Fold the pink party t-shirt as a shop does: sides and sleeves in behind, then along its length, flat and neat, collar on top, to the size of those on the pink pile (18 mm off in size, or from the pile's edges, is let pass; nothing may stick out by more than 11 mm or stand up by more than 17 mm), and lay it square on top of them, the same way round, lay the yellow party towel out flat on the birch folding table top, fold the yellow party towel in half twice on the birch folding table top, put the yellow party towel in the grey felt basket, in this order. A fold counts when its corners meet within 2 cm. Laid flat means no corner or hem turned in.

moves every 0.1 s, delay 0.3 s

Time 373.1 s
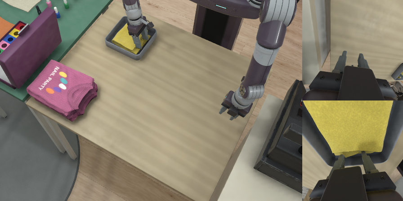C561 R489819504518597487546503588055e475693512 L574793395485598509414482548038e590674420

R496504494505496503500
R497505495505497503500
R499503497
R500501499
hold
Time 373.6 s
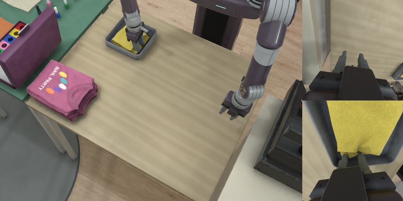C561 R486820499513599498540497592034e478692502 L574793395485598509414482548038e590674420

hold
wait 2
R500500501
R500502501
R501502501
R501502501
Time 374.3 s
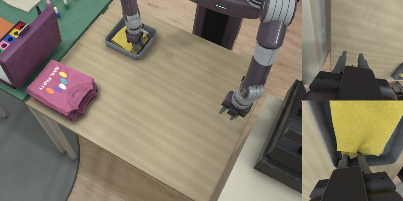C561 R485821499512599500539496592034e479693499 L574793395485598509414482548038e590674420

R501502501
R501503501
hold
hold
R501499501
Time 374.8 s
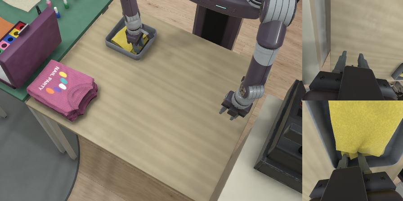C561 R485822499512599500539496592034e479694500 L574793395485598509414482548038e590674420

hold
hold
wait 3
R501501502500500500494
R502501503500500500490
R501500503
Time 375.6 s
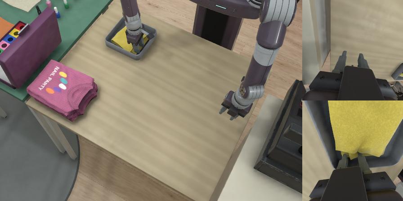C561 R485822499512599500539496592034e479694500 L574793395485598509414482548038e590674420

R501500503500500500494
R502501503
R501501503500500500495
R501500503
R501500503500500500494
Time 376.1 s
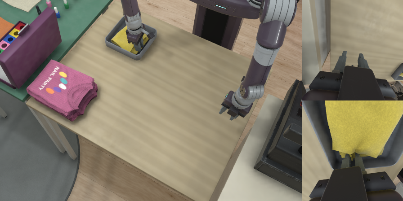C561 R486822500512599500539495592018e480694500 L574793395485598509414482548038e590674420

R502500504500500500494
R502501504
hold
hold
hold
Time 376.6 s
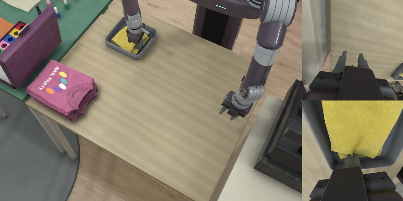C561 R486822501512599500539495592005e480694501 L574793395485598509414482548038e590674420

R501500502
hold
hold
R501501502
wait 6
R501500502
R500497503502500500500 L499498502498501499500
R499493504505500500500 L498498502496502497500
R498490504507500502500 L498498503494503496500
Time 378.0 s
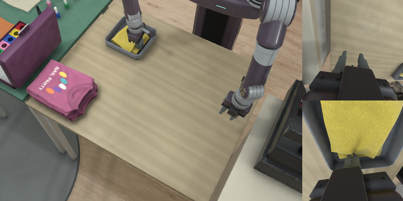C561 R487822501511599500539495592005e481694502 L574793395485598509414482548038e590674420

R497488504507500503500 L498498502494504496500
R497486504507499505495 L498498503494504496500
R496485504506499507500 L497497502494504496500
R496483503503500509500 L497497503493504497500
R496482503501500510500 L497497503493504497500
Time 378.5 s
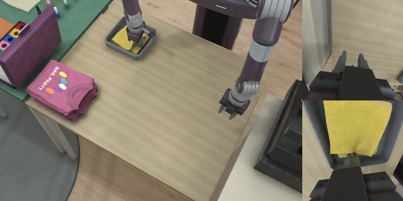C561 R485818503509599508540489591004e481691498 L573793395490599502416490553038e587672421

R496483504499500510500e521485511 L497497503493504498500e488492492
R496484504498500508500e510486505 L496498502494504499500e486491485
R495483502496500508500e505484503 L496499502494504498500e487494489
R494479500493501508500e500479502 L496498502493505498500e490496498
R493474498488501508500e501476510 L496497503491506498500e490497503
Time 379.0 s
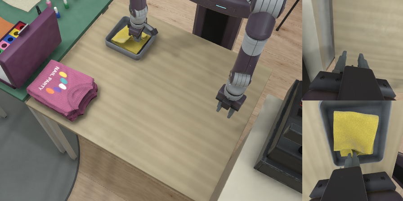C561 R483810504493599513541491591003e492683502 L571791396495599491419501559038e582668422

R493469496485501506500 L495496503491506499500e491498504
R492466494484501504500e503471524 L494496504491506501500e495500503
R490463492485500502500 L494496504491507501500
R490463490486500499500e493468517 L493496503491507502500e496500504
R491463489486500497500 L493496503491508502500
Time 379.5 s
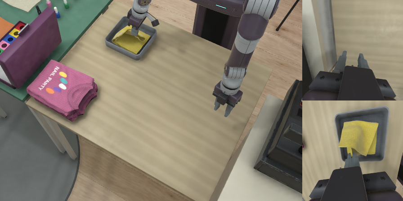C561 R479798502480598496541512590003e494671508 L569791397496598479425512566038e576666421

R493464487487500497500 L492496502491508503500
R494465486490501500500 L492496503492508504500
R496466485492501502500 L493496504492508505500
R498466483492500503500 L493496505493508506500
R498466480492500504500 L493496505493509507500
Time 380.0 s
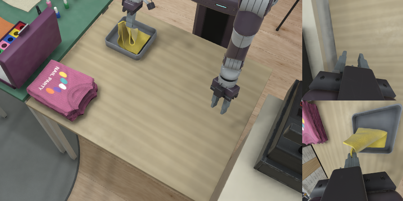C561 R475778496481594471542534584003e493655517 L565789398489593464434521573038e573666423

R499466478492501504500 L492496505494509508500
R500467476492501504500 L491496504494509508492
R501468474492500504500 L491495505495509509500
R502468473492500503500 L491495506495509510500
R503469472492500503500 L492495506496509510500
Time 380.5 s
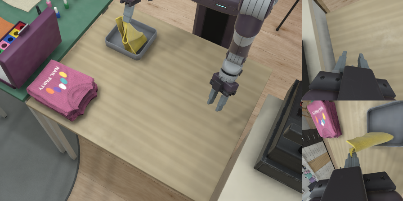C561 R473761486476588459541548578003e501642520 L561787400474585455444524579038e575669422

R503471471492501504500 L492495506497509510500
R503473470492501504500 L492495506497509511500
R504475471492500503500 L492496506498509511500
R504477471491500503500e504496501 L492496506498509511500e515513486
R504479471492500503500 L492495506499508511500
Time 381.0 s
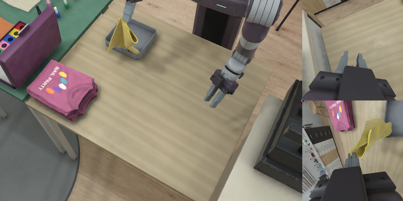C561 R475745472470580448538560571003e510634522 L556785403453576455453522585030e580673419

R505481471493500503500 L492495507500508512500
R507482471494499503500 L492495506500508512500
R508483472496498502500 L493496506500508511500
R508484472497498501500 L494496506501508511500
R509485471497498501500 L494495506502508511500
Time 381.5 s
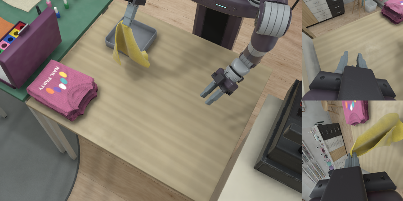C561 R476734456466571439535570562003e514632521 L551783406433564461462516591030e587679414

R509486470497498501500 L494495506502507510500
R510487471497498501500 L495496506502507509500
R510487471496498501500 L495496506502507509500
R510488472496498501500 L495496505502506509500
R510490473497498501500 L495496506503506509500
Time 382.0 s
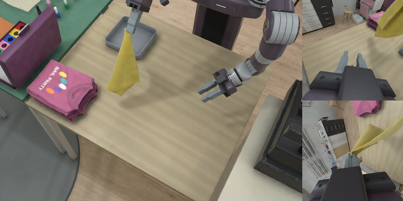C561 R480727440465567434531574559003e515631517 L547781408418550473473508596030e594684411

R510491474497498501500 L495495505503505509500
R510491474497498502500 L496496505502504507500
R510492475497498502500 L498498503501502504500
R509493476497498501500
R509493477497498501500
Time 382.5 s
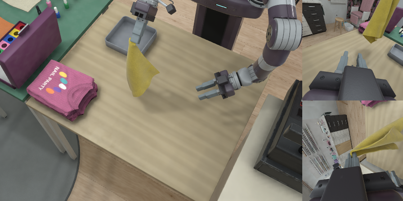C561 R485721425466563430528577557003e516631509 L545779411408537484483500599030e598690410

R508495481497498501500
R504497490
R501498498
hold
hold
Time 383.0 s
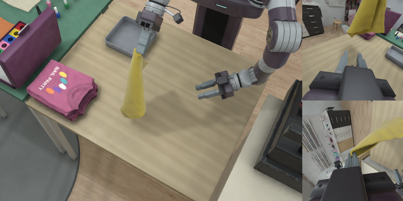C561 R490719412466559427525580554003e517633502 L544779411407534486485498599030e599691410

hold
hold
hold
L500499501
hold
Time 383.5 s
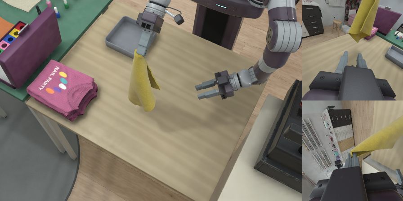C561 R490718411467559426524581554003e517633501 L544779411407534486485498599030e599691410

hold
L500499501
hold
hold
hold
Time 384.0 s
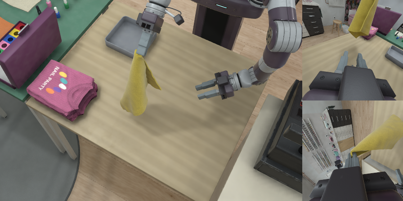C561 R490719411467559426524581554003e517633501 L544779411407534486485498599030e599691410

hold
hold
hold
hold
hold
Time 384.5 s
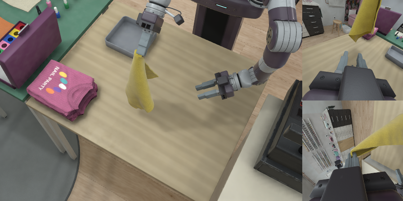C561 R490719411467559426524581554003e517633501 L544779411407534486485498599030e599691410

hold
hold
hold
hold
hold
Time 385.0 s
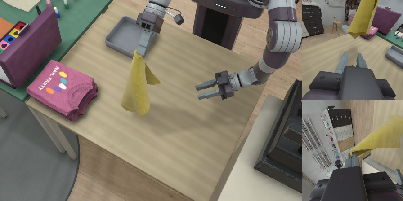C561 R490719411467559426524581554003e517633501 L544779411407534486485498599030e599691410

hold
hold
hold
hold
hold
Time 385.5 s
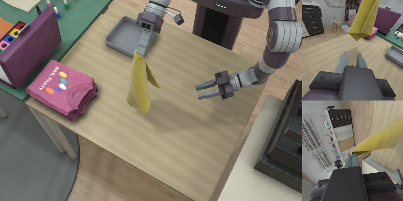C561 R490719411467559426524581554003e517633501 L544779411407534486485498599030e599691410

hold
hold
hold
hold
hold
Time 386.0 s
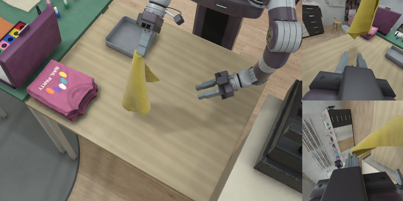C561 R490719411467559426524581554003e517633501 L544779411407534486485498599030e599691410

hold
hold
hold
hold
hold
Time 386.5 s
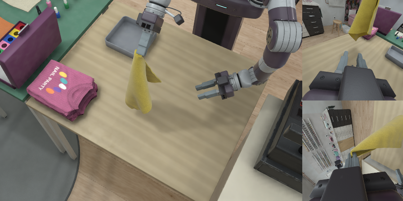C561 R490719411467559426524581554003e517633501 L544779411407534486485498599030e599691410

hold
hold
hold
hold
hold
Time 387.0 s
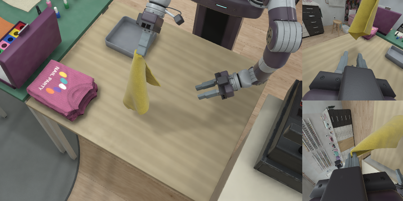C561 R490719411467559426524581554003e517633501 L544779411407534486485498599030e599691410

hold
hold
hold
hold
hold
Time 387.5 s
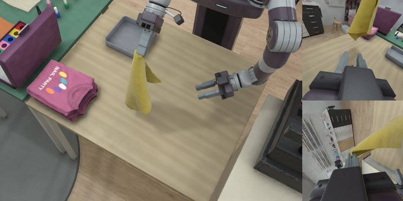C561 R490719411467559426524581554003e517633501 L544779411407534486485498599030e599691410

hold
hold
hold
hold
hold
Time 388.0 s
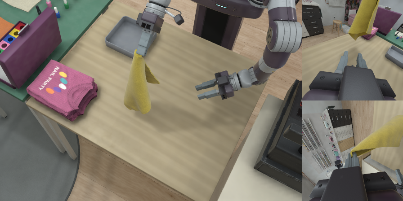C561 R490719411467559426524581554003e517633501 L544779411407534486485498599030e599691410

hold
hold
hold
hold
hold
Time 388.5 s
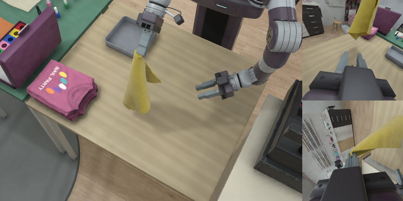C561 R490719411467559426524581554003e517633501 L544779411407534486485498599030e599691410

hold
hold
hold
hold
hold
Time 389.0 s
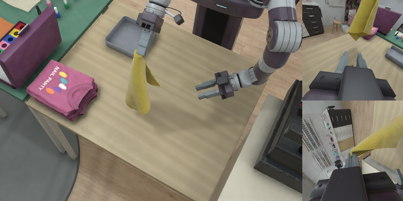C561 R490719411467559426524581554003e517633501 L544779411407534486485498599030e599691410

hold
hold
hold
hold
hold
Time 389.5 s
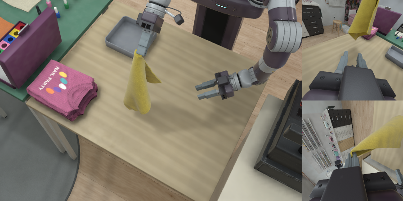C561 R490719411467559426524581554003e517633501 L544779411407534486485498599030e599691410

hold
hold
hold
hold
hold
